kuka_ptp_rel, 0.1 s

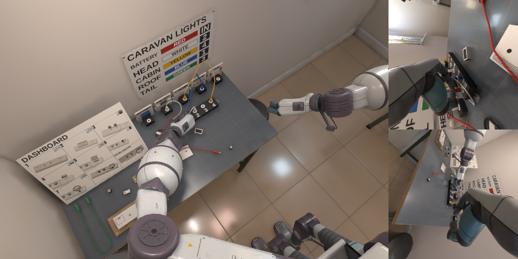R joints 100 59 -93 136 33 -57 15, 606 -125 989, 52 -24 -82, 42 91 0, 8, tips 24 38 133, 26 79 135, 9 55 93. L joints 115 49 -129 88 39 10 -14, 849 246 857, 76 -3 -64, 4 100 0, 0, tips 23 -44 134, 28 -68 136, 9 -55 79. Torso joints 482. Base. Camera 366 461 1911, 34 -22 -92, -53 -85 0

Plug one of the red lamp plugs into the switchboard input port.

L: SET_thumb({thumb_x 0.8, thumb_y -2.0, thumb_z -2.0})
L: SET_index({index_x 1.2, index_y 2.0, index_z -2.0})
